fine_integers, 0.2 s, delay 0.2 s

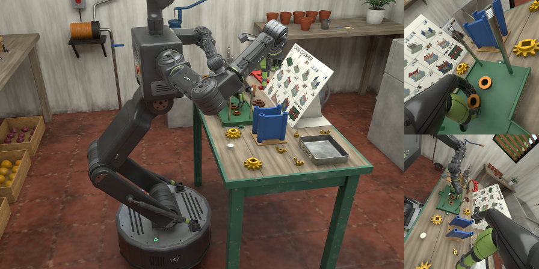R 348 -364 1116, -2 0 -100, 45 89 -1, 96, tips 15 -12 123, 24 105 124, 6 106 125, -10 41 66, -22 39 60. L 375 -10 841, -1 0 -100, -79 61 1, 29, tips 15 -25 124, 23 -69 125, 6 -69 125, -10 -43 56, -22 -42 51. Base. Camera -231 -1501 1615, 25 83 -50, 96 -29 0
34764,-36449,111644,-7240,-30392,84,9600,1508,-1228,12299,2394,10538,12435,593,10615,12531,-1008,4055,6618,-2153,3897,5961,37459,-968,84128,13882,-28055,-36,2909,1544,-2498,12418,2346,-6884,12518,607,-6931,12492,-1005,-4327,5565,-2193,-4195,5108,0,0,0

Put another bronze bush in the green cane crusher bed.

34770,-36451,111639,-7243,-30396,93,9600,1493,-1193,12310,2311,10563,12425,596,10617,12531,-1015,4066,6613,-2097,3933,5917,37519,-991,83657,13875,-28062,-9,3589,1551,-2017,12419,2368,-7331,12497,605,-7365,12485,-1017,-4355,5540,-2155,-4194,5111,0,-12,-3
